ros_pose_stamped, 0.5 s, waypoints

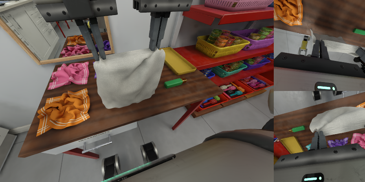R 345 -146 988, 0 3 -100, -3 100 3, 2. L 341 2 988, 1 -3 -100, 3 -100 3, 4. Base. Head -17 50. Camera 113 -23 1099, 61 -19 -77, -30 -96 0
right_pose: {position: {x: 0.3452, y: -0.1455, z: 0.9880}, orientation: {x: -0.014, y: 1.000, z: 0.016, w: 0.002}}
right_gripper: {position: 0.0024}
left_pose: {position: {x: 0.3408, y: 0.0023, z: 0.9879}, orientation: {x: 1.000, y: 0.015, z: 0.003, w: 0.014}}
left_gripper: {position: 0.0042}
base: {forward: 0.0000, left: 0.0000, turn_left: 0.000}
head: {pan: -0.300, tilt: 0.876}

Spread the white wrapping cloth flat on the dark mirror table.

right_pose: {position: {x: 0.3458, y: -0.1442, z: 0.9868}, orientation: {x: -0.012, y: 0.999, z: 0.042, w: 0.001}}
right_gripper: {position: 0.0000}
left_pose: {position: {x: 0.3416, y: 0.0017, z: 0.9868}, orientation: {x: 0.999, y: 0.011, z: -0.001, w: 0.040}}
left_gripper: {position: 0.0000}
